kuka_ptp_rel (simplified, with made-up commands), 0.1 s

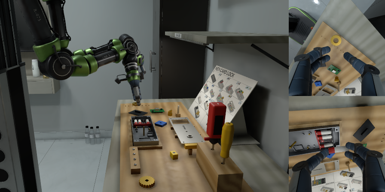R joints -41 11 90 -31 -111 -58, 468 46 136, 17 18 -97, -7 98 17, 36, tips 0 -26 145, 12 29 147, -12 26 146. L joints 16 -4 113 -13 -71 -161, 472 358 167, -1 0 -100, 82 57 -1, 31, tips 0 25 146, 12 -23 147, -12 -23 147. Torso joints 802. Base. Camera 438 -1057 465, 5 96 -27, 100 -6 0

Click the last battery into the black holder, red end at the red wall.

R: PTP_REL {A1 -0.48, A2 0.74, A3 -2.46, A4 0.83, A5 0.43, A6 1.84}
R: GRIP(21.5)
L: GRIP(31.1)
